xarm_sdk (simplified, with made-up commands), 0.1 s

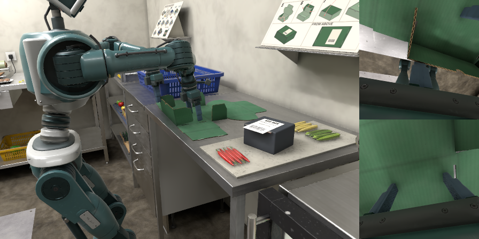R 525 24 16, 16 0 -99, -3 -100 0, 96. L 401 160 71, 7 -14 -99, 7 -99 14, 0. Base. Camera 34 -1045 402, 34 88 -33, 92 -38 -4
right.set_servo_cartesian([525.3, 23.9, 16.1, -179.9, -9.4, -1.6])
right.set_gripper_position(740)
left.set_servo_cartesian([400.9, 159.6, 70.7, 171.8, -3.7, 4.6])
left.set_gripper_position(0)
base.move(0.0, 0.0, 0.0)

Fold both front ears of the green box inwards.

right.set_servo_cartesian([525.6, 23.8, 4.2, -179.4, -9.2, -1.6])
right.set_gripper_position(742)
left.set_servo_cartesian([418.0, 158.9, 72.1, 171.7, -3.6, 4.7])
base.move(-0.2, -0.1, 0.0)
